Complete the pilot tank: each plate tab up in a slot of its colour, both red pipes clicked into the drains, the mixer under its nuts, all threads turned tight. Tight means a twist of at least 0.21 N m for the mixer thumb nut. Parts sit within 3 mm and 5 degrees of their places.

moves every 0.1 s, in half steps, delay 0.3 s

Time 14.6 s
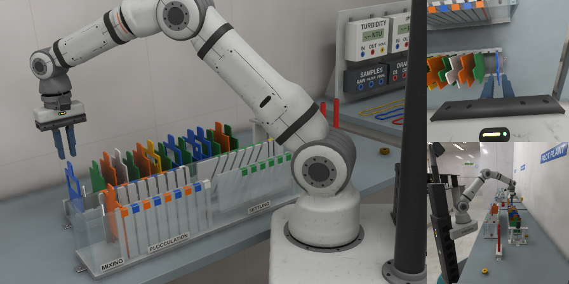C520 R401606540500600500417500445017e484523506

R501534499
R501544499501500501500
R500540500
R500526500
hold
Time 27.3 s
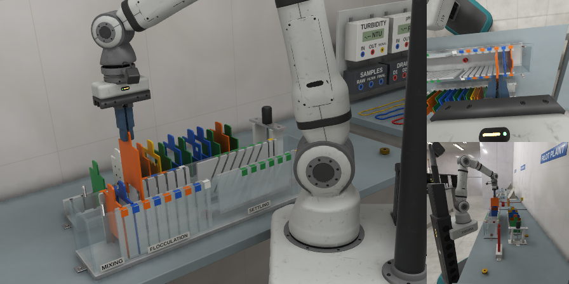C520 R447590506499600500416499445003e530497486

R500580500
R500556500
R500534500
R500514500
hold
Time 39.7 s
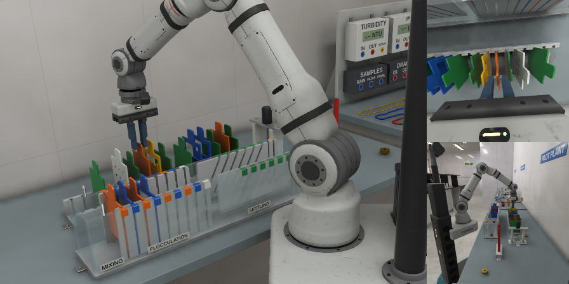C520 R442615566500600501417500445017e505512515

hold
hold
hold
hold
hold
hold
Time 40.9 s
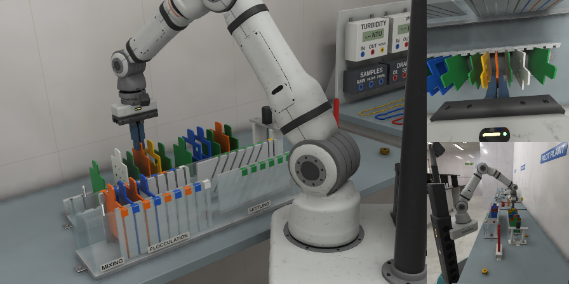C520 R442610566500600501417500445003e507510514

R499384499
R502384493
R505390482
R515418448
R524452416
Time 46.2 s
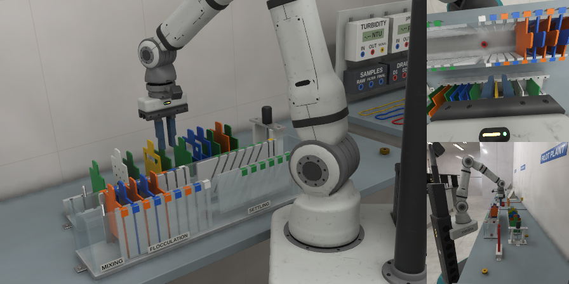C520 R465605545500600500417500445017e528499497

R528506617
R527506619
R525504607
R521504589500500500500
R513504559
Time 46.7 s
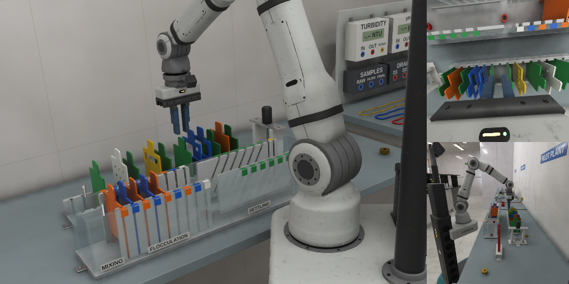C520 R472606575500600500416500445017e523503512

R507502529
R501500507501500499500
hold
hold
R500518500503500500500
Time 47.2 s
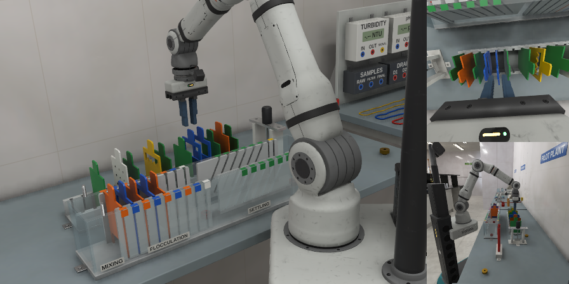C520 R475606588500600500416500445017e522507520

R501536499504500502500
R502546496
R501542499
R500526500
hold
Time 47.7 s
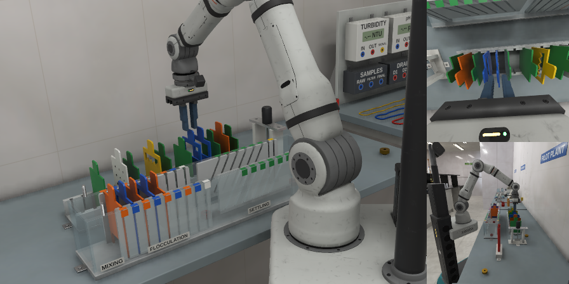C520 R475612588500600502417501445017e521507521

R500500500
R501500499500500500483
hold
hold
hold
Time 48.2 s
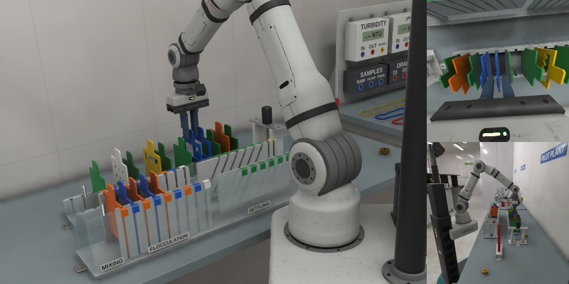C520 R475616588500600502417501445017e520508522

hold
hold
R500468500
R500434500
R500400500
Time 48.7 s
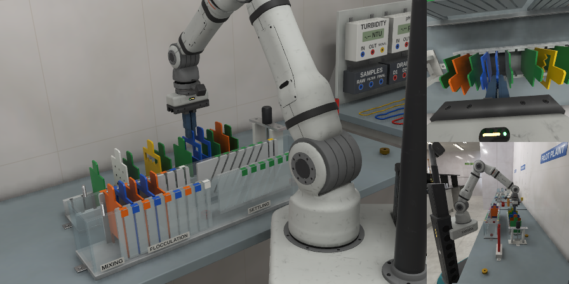C520 R475616588500600502417501445003e520508522

R500388497
R499380499
R499378496
R498382489
R494392470
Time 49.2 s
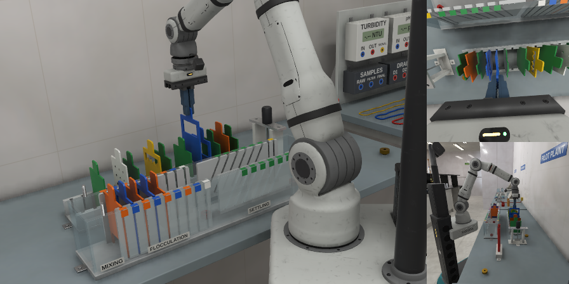C520 R475592587500600502416501445003e525504514

R488424436
R482460403
R479490384
R479500381497500500500
R480504380
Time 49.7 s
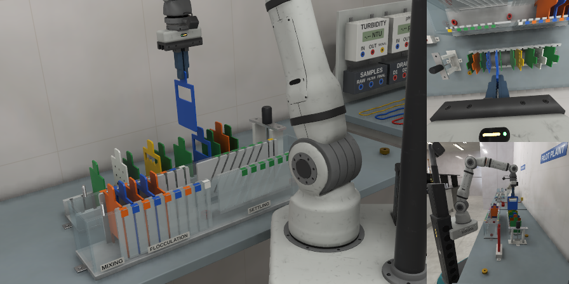C520 R473570575500600502416501445003e531499503

R478504380
R478504380
R478504380
R478504380497500500500
R479504381
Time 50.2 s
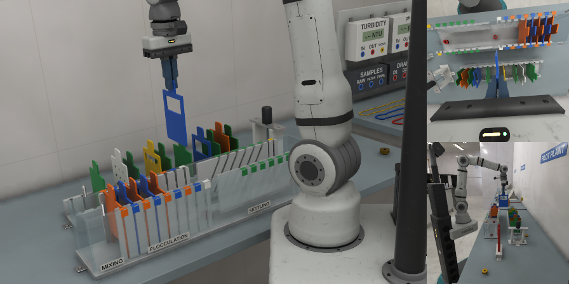C520 R468571545500600501416501445003e539496488

R482504400
R487502423
R491500457
R495500483499500499500
hold
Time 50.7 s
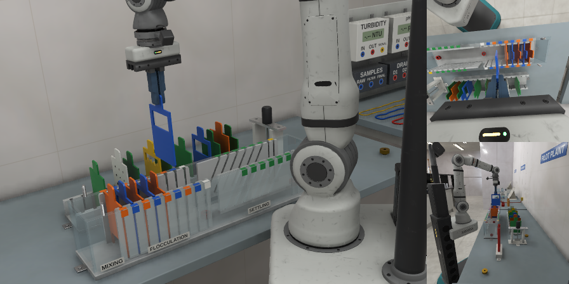C520 R463572519500600501416500445003e546496482

hold
R500500500
R501516499
R503548497500500503500
R503562497501500504500
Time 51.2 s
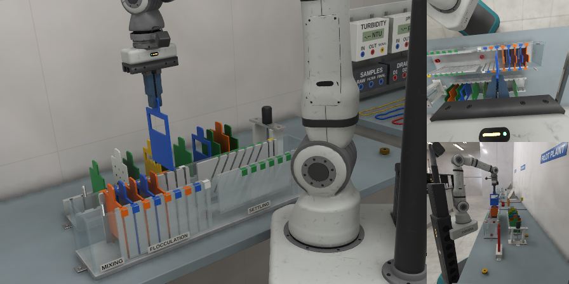C520 R462572517500600500416500445003e546496482

R503550500
R503532500
R500528500
R500540500
R500560500
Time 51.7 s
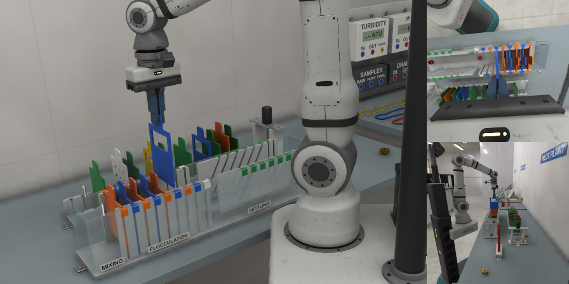C520 R463583517499600501416499445003e545496483

R500582500
R499594501
R499596501
R500588500
R500568500
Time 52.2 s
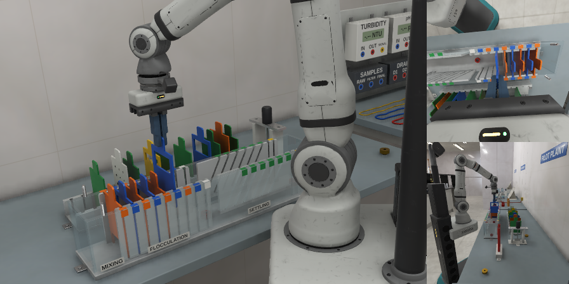C520 R463600517499600501416499445003e538496486

R500544500
R501522501
R501508501
hold
hold
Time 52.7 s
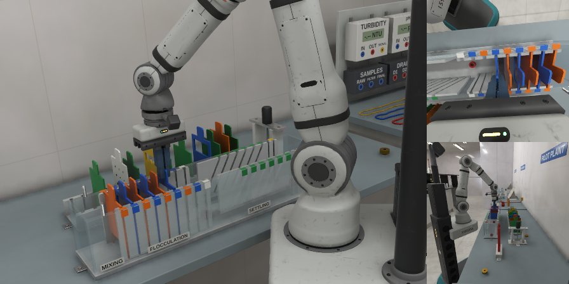C520 R463615517498600501416499445003e529498489

R500504500501500499511
hold
hold
hold
hold
R500498500
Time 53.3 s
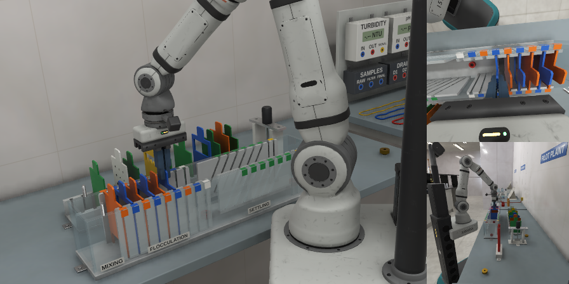C520 R463615517499600501416499445008e529498489

R500486500
R500462500
R508446517
R519444550499500501503
R531462582
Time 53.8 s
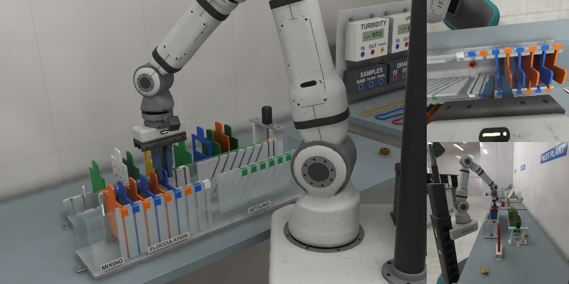C520 R463612517499600501416500445014e531497488

R537482604499500499500
R543500610
R543506615
R545506615
R545504615
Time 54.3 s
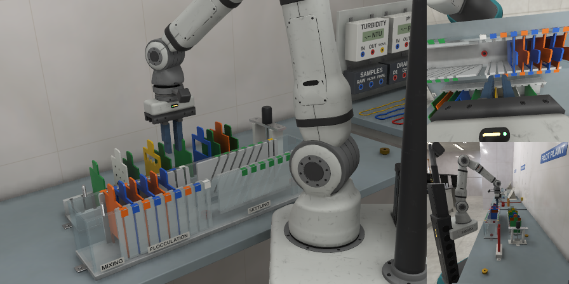C520 R470604537499600500417499445017e535497491

R544504614
R544506614
R545506615
R544506617
R544506617
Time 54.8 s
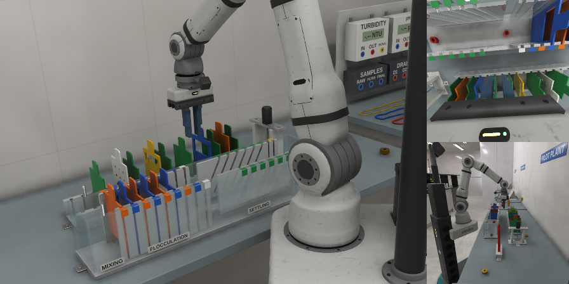C520 R481605565499600500417499445017e531499503

R543506615
R540506604499500499500
R533504587
R523504558501500499500
R511502527
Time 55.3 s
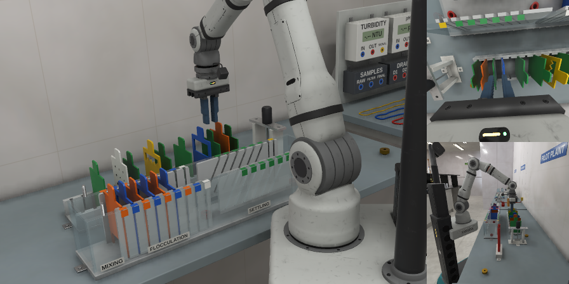C520 R492606593499600499416499445017e529505520

R504500507
hold
hold
R499518499
R500536497503500500500
R501546499
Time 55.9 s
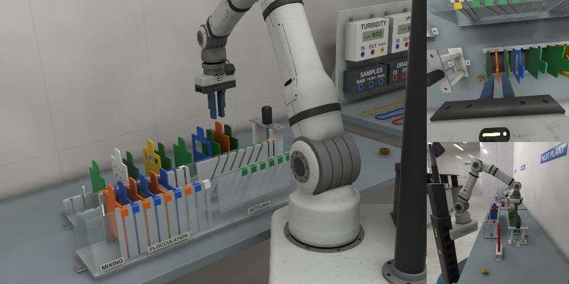C520 R495607601500600500417500445017e529507525

R500540500
R500526500
hold
hold
R500498500500500500483
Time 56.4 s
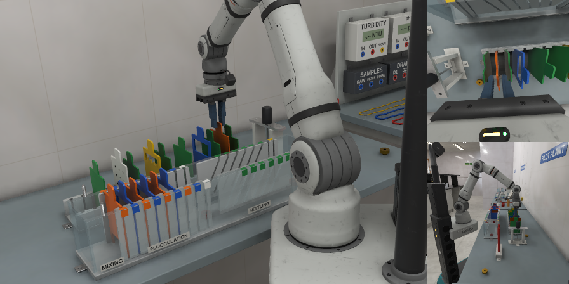C520 R495615601500600501417501445017e527509528

hold
hold
hold
hold
hold
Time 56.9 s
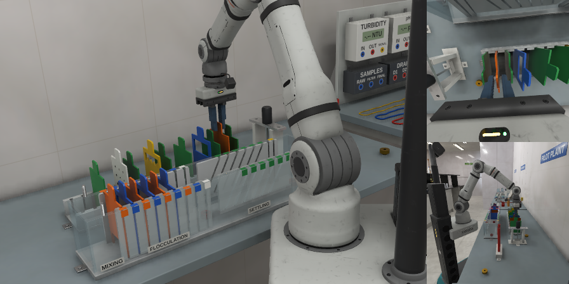C520 R495616601500600501417501445017e527509528

hold
hold
hold
hold
R500468500
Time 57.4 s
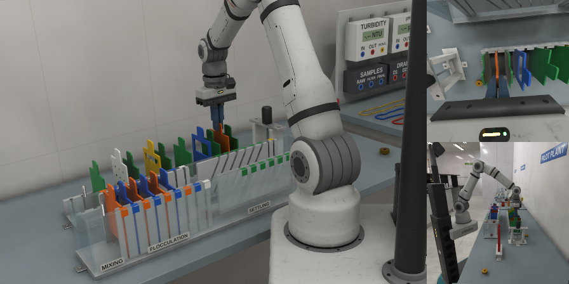C520 R495616601500600501417501445003e527509528

R501434499
R501400499
R501388499
R500378500
R499378499
R496380487
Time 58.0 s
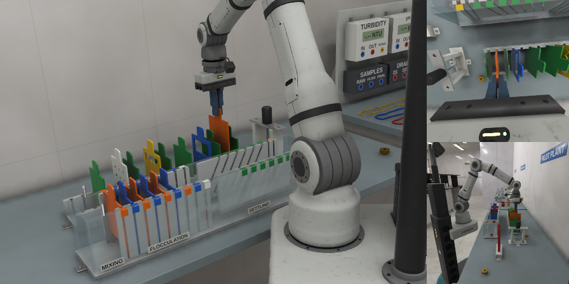C520 R495599601500600501417501445003e530505521

R489392470
R478426437
R468462405
R462490386
R460498382
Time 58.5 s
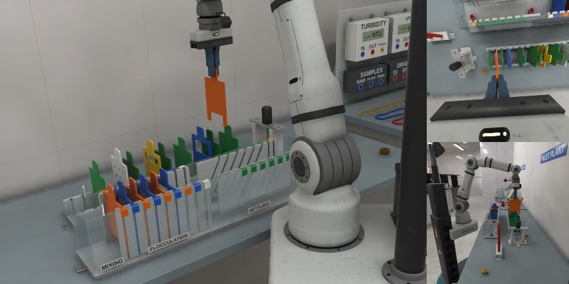C520 R493571594500600501416501445003e533501511

R460502385
R460502385
R460502385497500500500
R462504383
R460504385
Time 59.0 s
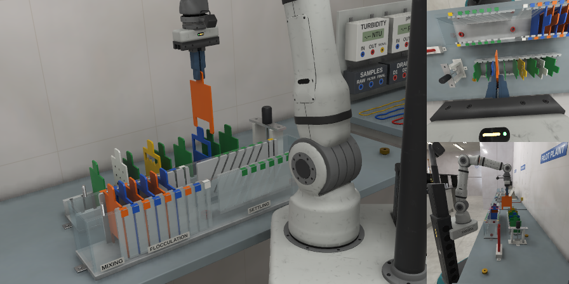C520 R483570566500600502416501445003e539497492

R459504383
R459502383
R462504386
R468502402
R474502424497500500500
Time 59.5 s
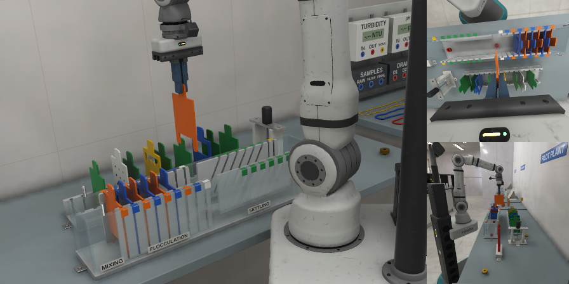C520 R473571536500600501416501445003e547496482

R484502458
R492502483
hold
hold
hold
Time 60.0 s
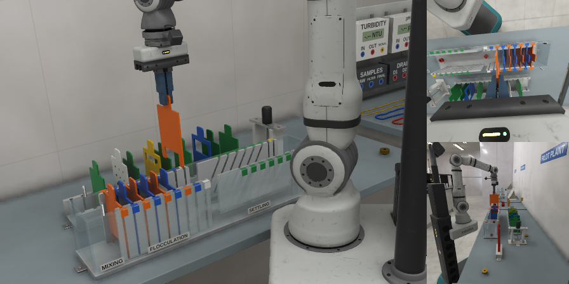C520 R468572520500600500416500445003e549496481

R501530501501500501500
R503558500503500503500
R503562500
R501542499
R500530500
R500530500
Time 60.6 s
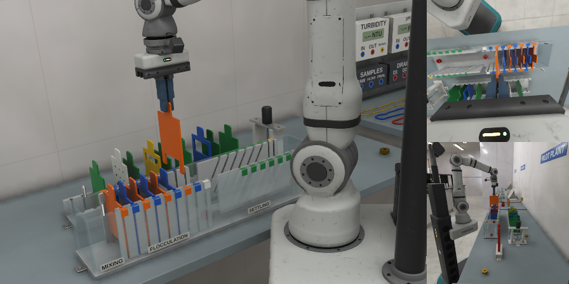C520 R468579520499600501416500445003e549496481

R499548501
R500570500
R500590500
R499596501
R499592501
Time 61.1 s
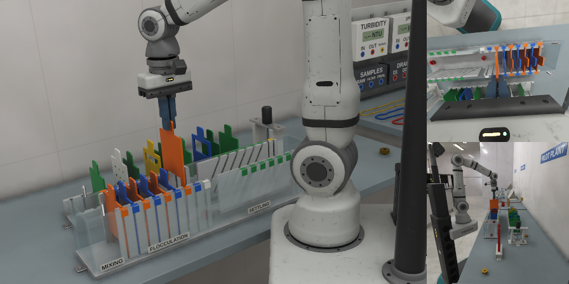C520 R468590520499600501416500445003e544496483

R500580500
R501556501
R501534501
R500514500
hold
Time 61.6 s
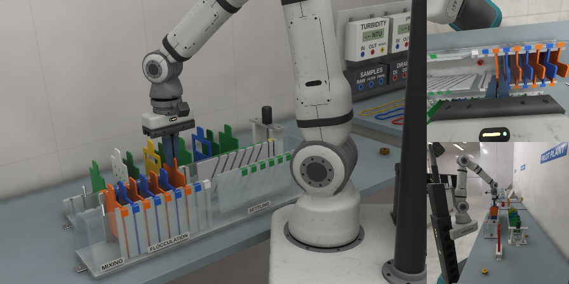C520 R468613521499600501416500445003e533497489

R500502500
hold
hold
R500502500500500500511
hold
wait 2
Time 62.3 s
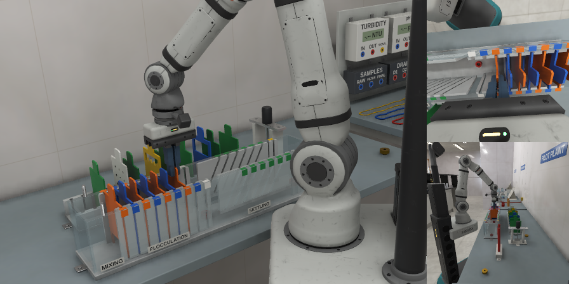C520 R468615521499600501417499445003e532497489

hold
hold
R500486500
R500462500
R505446517500500500503
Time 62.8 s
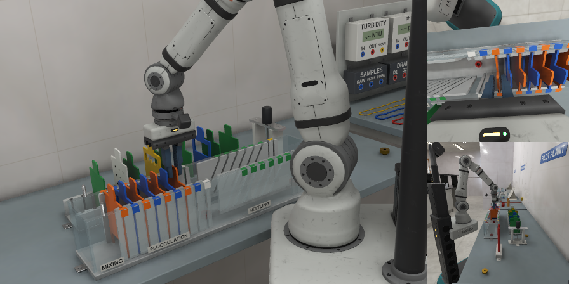C520 R468615521499600501417499445014e532497489

R509446549
R514464581
R518484603
R522498610
R521504613
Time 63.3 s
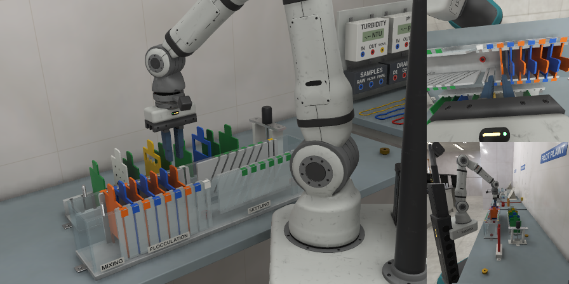C520 R470605529499600500416499445017e537496488

R521506613
R521506613
R523506614
R521506616
R521506616
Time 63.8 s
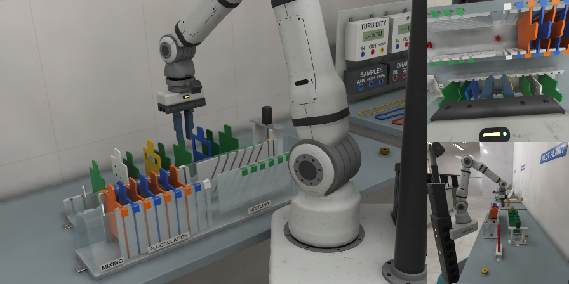C520 R475605557499600500416499445017e530499500

R521506613500500497500
R520506603
R516506583
R510504556
R504500526
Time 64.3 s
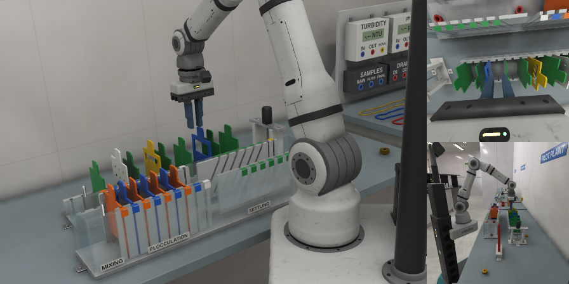C520 R481606585500600500416500445017e525505516

hold
hold
hold
R500518500501500501500
R501536499503500503500
